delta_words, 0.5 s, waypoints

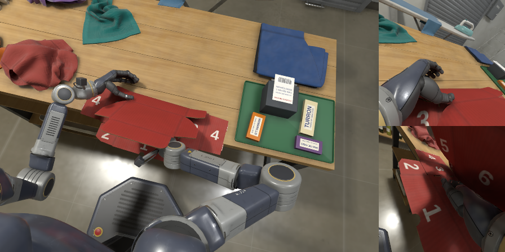R -120 858 250, -22 97 8, -43 -17 88, 29, tips 56 103 76, 28 140 100, 6 153 100, -16 147 95, -40 123 85. L -181 781 419, 86 48 -16, -18 0 -98, 63, tips 23 -6 125, 21 -84 125, 4 -84 125, -12 -85 122, -27 -87 109. Base. Camera 1610, 4 95 32, 100 -5 0

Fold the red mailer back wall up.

R right 1 down 5 near 2 tipnear 3 tipright 1 close 4t500501498i498500500m498495508r498500498l500500500 L right 1 down 5 near 2 tipaway 0 open 4t483503498i500500500m500500500r500500500l500500500 B500501500
